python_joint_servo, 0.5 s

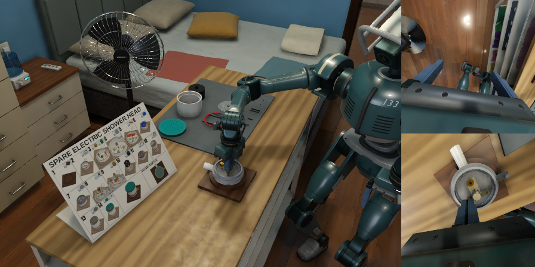R joints 78 36 -70 78 -103 101 120, 549 -225 894, 0 -1 -100, -99 -15 0, 4. L joints 135 52 -123 102 -64 90 -125, 436 276 1037, 1 0 -100, 22 -98 0, 110. Torso joints 326. Base. Camera 1212 490 1802, -48 -63 -61, -80 60 0
right.servo_j([1.359, 0.623, -1.220, 1.358, -1.797, 1.760, 2.101])
right.gripper.move(0.004)
left.servo_j([2.362, 0.913, -2.143, 1.788, -1.115, 1.564, -2.183])
left.gripper.move(0.110)
torso.move(0.326)
base.move(0.000, 0.000, 0.000)

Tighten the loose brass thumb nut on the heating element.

right.servo_j([1.397, 0.632, -1.283, 1.357, -1.755, 1.731, 0.900])
right.gripper.move(0.007)
